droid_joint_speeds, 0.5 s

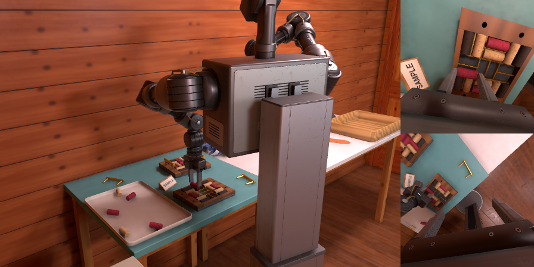R joints 120 26 -113 137 -65 12 -146, 380 -181 352, 0 0 -100, -27 -96 0, 110. L joints 80 2 -124 86 -55 -7 -81, 464 60 56, 0 0 -100, -97 -25 0, 47. Torso joints 915. Base. Camera -851 641 766, 86 -40 -32, -43 -90 -1

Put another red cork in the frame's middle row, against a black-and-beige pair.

[0.00, 0.00, 0.00, -0.01, 0.00, 0.00, -0.02, 0.00, -0.09, -0.01, 0.00, -0.13, 0.02, -0.01, -0.10, 0.66, -0.001, 0.000, 0.000, 0.000]
